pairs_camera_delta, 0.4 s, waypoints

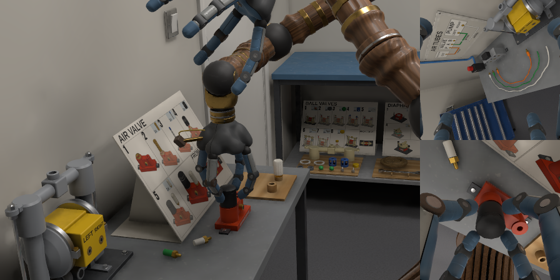R 44 123 1515, 7 94 32, 51 -31 80, 54, tips 0 -37 179, 37 0 178, 0 37 178, -37 0 179. L -25 -175 1131, -71 71 -2, 6 8 100, 195, tips 0 110 179, 110 0 179, 0 -110 179, -110 0 179. Camera 705, -7 -94 -32

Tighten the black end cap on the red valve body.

R: position x=+0 y=+0 z=+0 rotation rx=+0.1 ry=+1.0 rz=+0.3 grip=-7 thumb thumb_x=+0 thumb_y=+6 thumb_z=-1 index index_x=-4 index_y=+0 index_z=+0 middle middle_x=+0 middle_y=-4 middle_z=+0 ring ring_x=+4 ring_y=+0 ring_z=+0 | L: position x=+0 y=+0 z=+0 ring ring_x=+0 ring_y=+0 ring_z=+0
